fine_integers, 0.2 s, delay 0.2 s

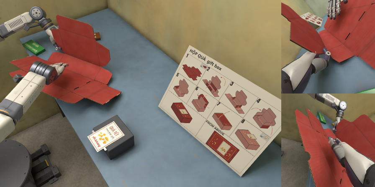R 554 -103 863, 7 7 -100, 28 96 9, 29, tips 55 104 74, 27 143 97, 4 153 102, -18 144 97, -40 123 85. L 640 198 807, 6 -13 -99, -47 87 -15, 0, tips 43 -88 73, 28 -146 93, 6 -40 64, -10 -38 59, -22 -38 55. Camera 572 -894 1604, 30 58 -76, 89 -46 -1
55373,-10282,86260,4325,30482,1196,2942,5527,10400,7421,2678,14338,9666,417,15347,10218,-1787,14435,9733,-4004,12272,8457,64000,19811,80674,-7648,30127,-2262,0,4314,-8766,7303,2776,-14643,9307,552,-3989,6399,-1001,-3795,5880,-2202,-3778,5482

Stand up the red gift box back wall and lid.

56721,-11793,88507,420,31418,53,2917,5507,10390,7426,2678,14349,9653,416,15344,10222,-1789,14438,9729,-4005,12268,8460,63941,20221,80309,-7620,30050,-2167,0,4164,-8632,7296,3887,-15047,8590,554,-3991,6391,-1009,-3789,5881,-2186,-3785,5480
